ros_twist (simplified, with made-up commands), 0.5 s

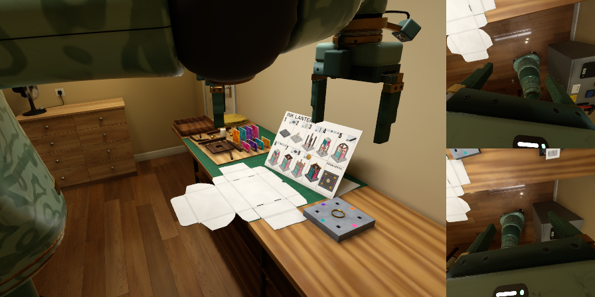R 556 -337 513, 0 0 -100, -10 -100 0, 110. L 488 -71 490, -1 1 -100, -57 -82 0, 110. Base. Camera 166 -588 660, 49 78 -39, 83 -55 -6

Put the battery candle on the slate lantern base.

right_twist: {linear: {x: 0.001, y: 0.000, z: -0.089}, angular: {x: 0.00, y: 0.00, z: 0.00}}
right_gripper: {position: 0.110}
left_twist: {linear: {x: 0.000, y: 0.000, z: -0.092}, angular: {x: 0.00, y: 0.00, z: 0.00}}
left_gripper: {position: 0.110}
cmd_vel: {linear: {x: 0.000, y: 0.000}, angular: {z: 0.000}}
